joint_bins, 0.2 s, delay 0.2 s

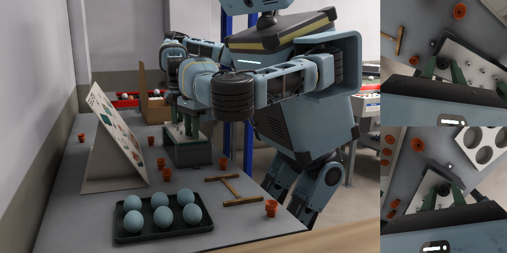R joints 128 41 -112 128 -86 74 -52, 369 -157 108, 0 0 -100, -69 -72 0, 36. L joints 102 23 -83 118 84 -97 109, 371 45 109, 0 -1 -100, 26 -97 1, 36. Torso joints 453. Base. Camera 643 988 404, -26 -93 -27, -96 28 -2

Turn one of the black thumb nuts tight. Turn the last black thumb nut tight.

125 129 131 128 126 130 54 1 128 127 128 128 128 127 203 6 128 128 128 128
